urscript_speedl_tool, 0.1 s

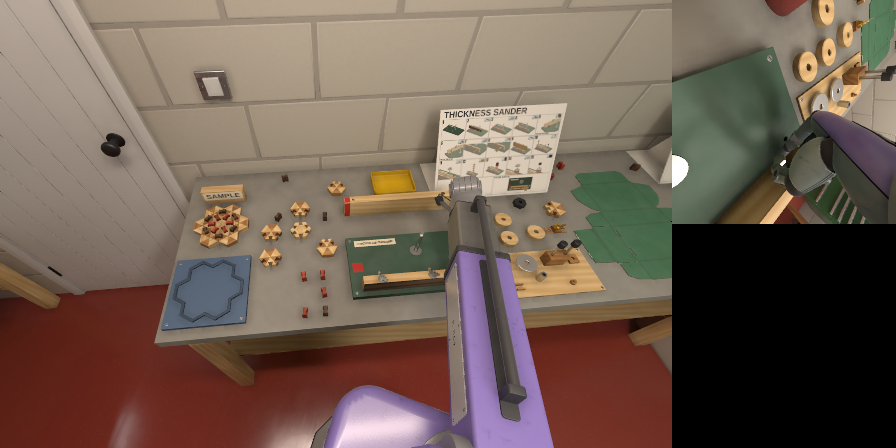R 348 782 450, -36 74 -58, 87 48 8, 0, tips 15 35 121, 16 62 122, 6 35 83, -8 30 76, -18 32 67. Base. Camera 829, 0 80 60, 100 0 0

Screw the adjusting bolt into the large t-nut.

speedl(in_tool([-0.001, -0.010, -0.002, -1.38, 0.20, 0.83]), a=5)
rq_move(254)
set_thumb([0.000, 0.000, 0.000])
set_index([0.005, -0.012, -0.001])
set_middle([0.000, -0.008, -0.015])
set_ring([-0.001, -0.004, -0.014])
set_little([-0.001, 0.001, -0.015])
set_base([0.000, 0.000, 0.00])
